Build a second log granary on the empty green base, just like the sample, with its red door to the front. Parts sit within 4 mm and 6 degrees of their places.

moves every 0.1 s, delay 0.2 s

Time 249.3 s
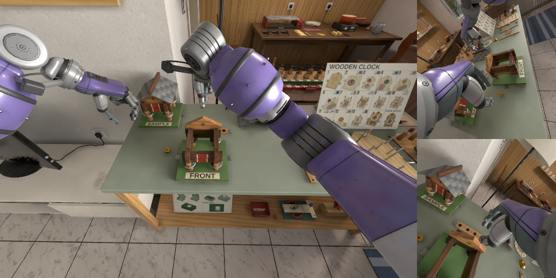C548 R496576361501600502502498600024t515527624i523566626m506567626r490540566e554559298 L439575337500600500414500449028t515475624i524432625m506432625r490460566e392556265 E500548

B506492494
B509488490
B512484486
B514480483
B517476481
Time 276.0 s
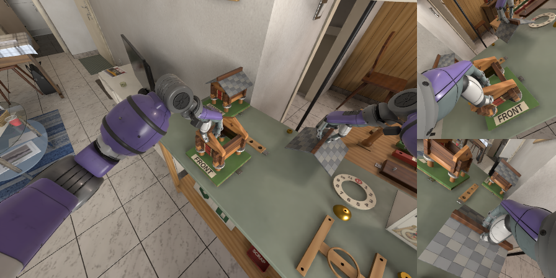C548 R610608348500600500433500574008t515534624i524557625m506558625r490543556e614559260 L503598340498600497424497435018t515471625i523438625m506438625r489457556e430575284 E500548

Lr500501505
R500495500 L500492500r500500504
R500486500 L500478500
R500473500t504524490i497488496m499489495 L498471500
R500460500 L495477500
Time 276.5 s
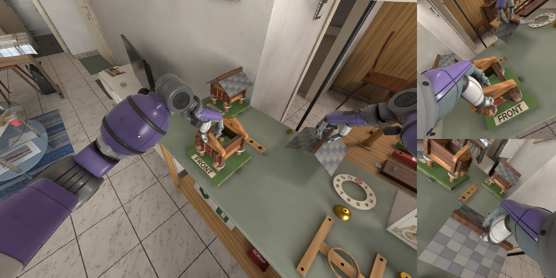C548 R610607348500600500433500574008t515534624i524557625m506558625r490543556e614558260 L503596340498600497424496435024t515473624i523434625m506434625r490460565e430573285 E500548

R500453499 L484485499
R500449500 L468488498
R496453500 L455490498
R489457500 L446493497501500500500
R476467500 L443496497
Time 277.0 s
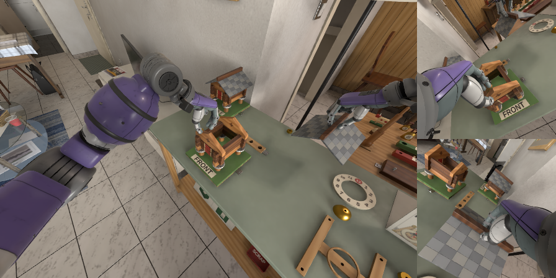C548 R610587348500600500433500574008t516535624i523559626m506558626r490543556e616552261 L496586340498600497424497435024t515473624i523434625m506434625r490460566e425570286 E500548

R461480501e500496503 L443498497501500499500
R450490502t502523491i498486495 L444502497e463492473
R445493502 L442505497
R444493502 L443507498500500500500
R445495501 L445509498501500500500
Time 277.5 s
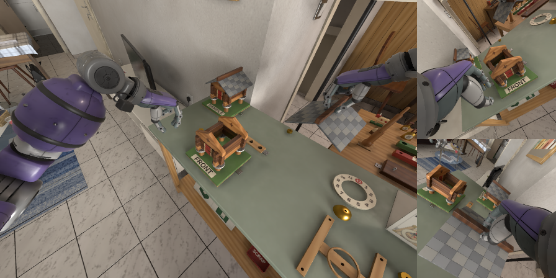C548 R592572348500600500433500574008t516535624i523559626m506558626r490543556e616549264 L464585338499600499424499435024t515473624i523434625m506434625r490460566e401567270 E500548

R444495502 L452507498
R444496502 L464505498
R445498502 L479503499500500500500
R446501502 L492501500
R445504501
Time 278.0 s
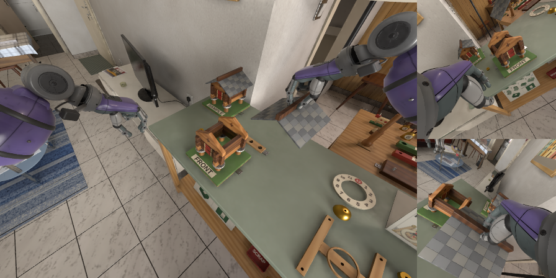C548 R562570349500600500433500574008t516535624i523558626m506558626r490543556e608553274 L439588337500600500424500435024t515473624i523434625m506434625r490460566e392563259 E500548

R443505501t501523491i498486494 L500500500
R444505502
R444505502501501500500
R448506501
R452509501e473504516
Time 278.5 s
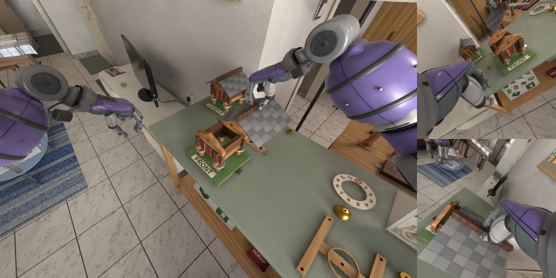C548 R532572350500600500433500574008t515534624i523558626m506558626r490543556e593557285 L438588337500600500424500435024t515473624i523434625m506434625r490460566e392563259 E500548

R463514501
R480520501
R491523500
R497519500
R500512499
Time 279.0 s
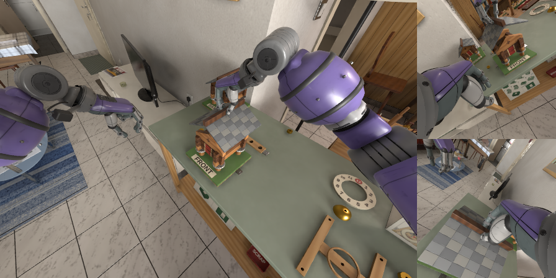C548 R513580350501600501434500575008t515534624i523558625m506558626r490543556e584561289 L438588337500600500424500435024t515473624i523434625m506434625r490460566e392563259 E500548

hold
hold
hold
R500502500501500501500
R500504500502500502500
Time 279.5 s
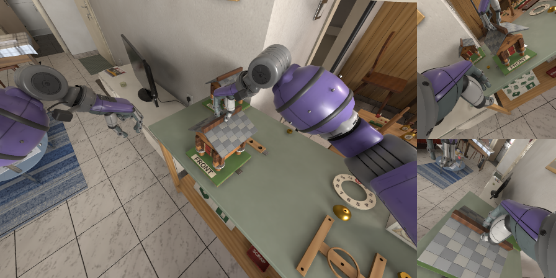C548 R513584350500600501434499575008t514534624i523558625m506558626r490543556e584562288 L438588337500600500424500435024t515473624i523434625m506434625r490460566e392563259 E500548

R500505500
R500505500501500501500
R500507500
R500508500
R500508500
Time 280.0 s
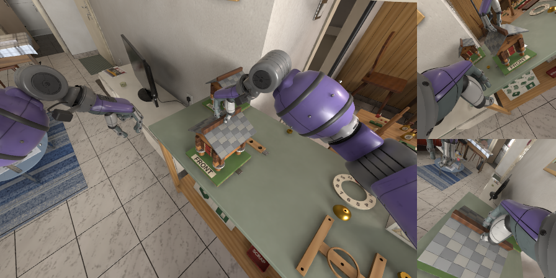C548 R513587350498600503434496575008t514534624i523558625m506558626r490543556e585564287 L438588337500600500424500435024t515473624i523434625m506434625r490460566e392563259 E500548

R500507500
hold
hold
hold
R500501500t502518493i499491496m500491496
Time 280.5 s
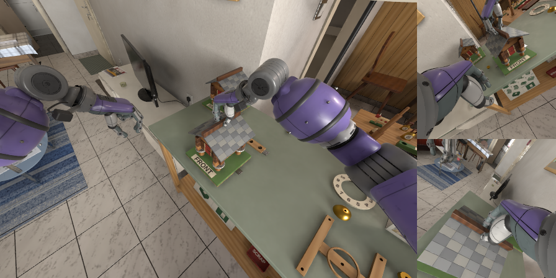C548 R513590350498600503434496575009t515534624i523558625m506558626r490543556e585566286 L438588337500600500424500435024t515473624i523434625m506434625r490460566e392563259 E500548

Rt501506498i500497499m500497499
Rt500499500i500501500m500501500
Rt500499500
R500501500t500499500i499502500m500502500
Rt500499500i500502500m500503500
Rt500495500i500506500m500507500r500499502
Rt500495500m500505500r500499505
Rt500497500r500499505
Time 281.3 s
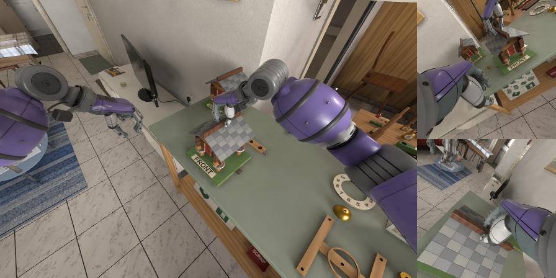C548 R513590350498600503434496575015t514531624i523561625m506561626r490543556e585566286 L438588337500600500424500435024t515473624i523434625m506434625r490460566e392563259 E500548

Rt501500500i501501500r500499506
R500498500r500499505
R500490500m500500499r500499504
R501482500
R503481499
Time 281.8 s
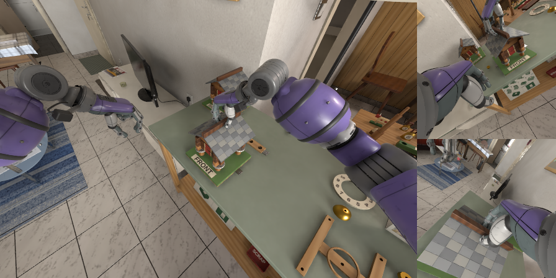C548 R513590350498600503434496575022t515528624i524565625m506565626r490541564e585565286 L438588337500600500424500435024t515473624i523434625m506434625r490460566e392563259 E500548

R508484498t500497500i500503500m500503500r500500501
R522488494t500492500i500509500m500509500
R537491491t500487500i500514500m500514500
R548496488499500500500t500488500i500512500
R554498487498500499500
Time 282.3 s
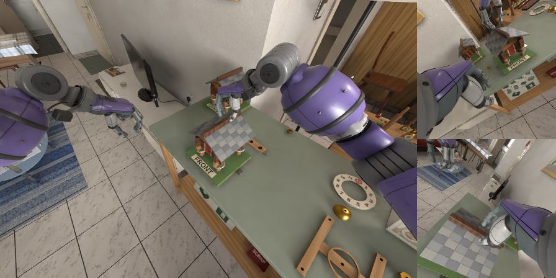C548 R520581348498600503434496575033t515523624i524571625m506571625r490540566e592562284 L438589337500600500424500435024t515473624i523434625m506434625r490460566e392563259 E500548

R555499486t500497500
R555499486499500499500e535487468
R555500486498500499500
R551500487
R540500490
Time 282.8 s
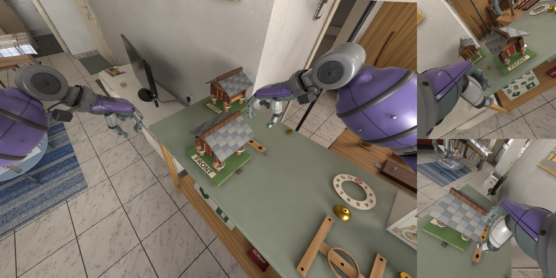C548 R548580341499600502434498575052t515513624i524580625m506580625r490540566e611557268 L438588337500600500424500435024t515473624i523434625m506434625r490460566e392563259 E500548

R528499493499500499500
R514500497
hold
hold
hold
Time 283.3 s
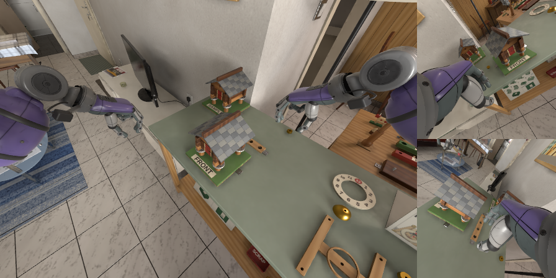C548 R564580338500600500434500575052t515513624i524580625m506580625r490540566e617553260 L438589337500600500424500435024t515473624i523434625m506434625r490460566e392563259 E500548

hold
hold
hold
hold
hold
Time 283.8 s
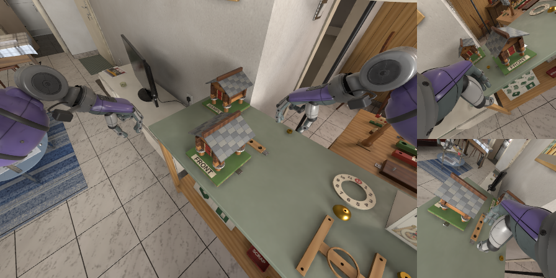C548 R564580338500600500434500575052t515513624i524580625m506580625r490540566e617553260 L438589337500600500424500435024t515473624i523434625m506434625r490460566e392563259 E500548

hold
hold
hold
hold
hold
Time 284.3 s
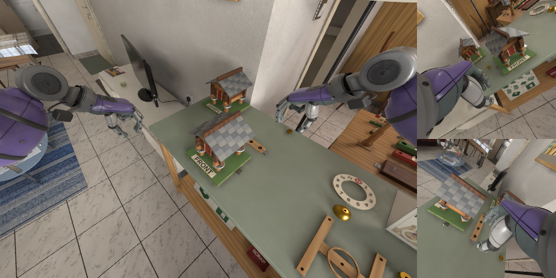C548 R564580338500600500434500575052t515513624i524580625m506580625r490540566e617553260 L438589337500600500424500435024t515473624i523434625m506434625r490460566e392563259 E500548

done
